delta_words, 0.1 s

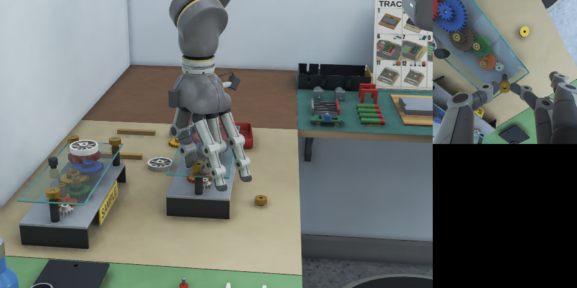R -30 487 1123, 0 100 0, 66 0 -76, 20, tips 0 -23 176, 30 98 176, 0 20 178, -30 98 175. Base. Camera 603, 0 37 93, 100 -1 0

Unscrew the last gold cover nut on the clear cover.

R away 1 ccw 16 close 15t500507498i500500500m500488496r500500500 B500500500
